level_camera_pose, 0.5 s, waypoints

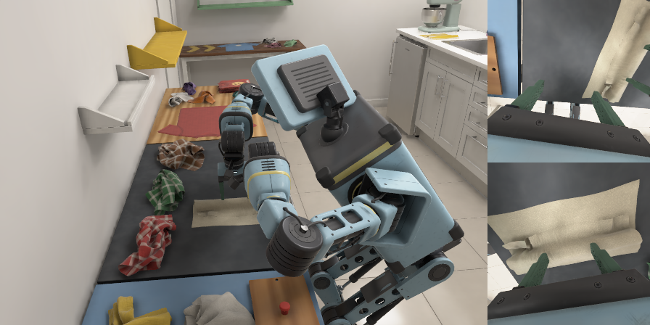R -58 739 1166, -1 100 2, -100 -1 -5, 80. L 26 679 978, -2 98 17, -6 -17 98, 91. Base. Camera 1600, -2 46 89, 100 4 0
R486685542499600502400499495080 L507670494498598517494483598091 B500500500

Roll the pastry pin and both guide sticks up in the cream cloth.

R486686542 L506670494498598517493483598091
